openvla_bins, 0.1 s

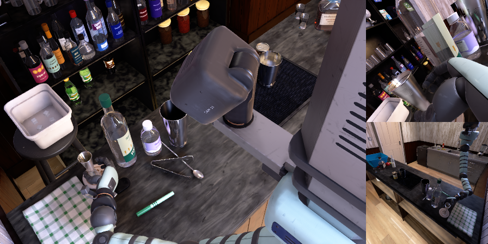R -312 158 1206, -70 -21 68, 63 -63 45, 43, tips 15 18 124, 23 76 125, 5 76 125, -13 76 121, -34 77 109. Base. Camera 1088, -8 -63 -77

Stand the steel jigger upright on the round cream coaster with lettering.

134 132 124 128 128 128 125 128 129 128 128 126 128 128 126 128 128 126 128 129 126 128 128 128 128
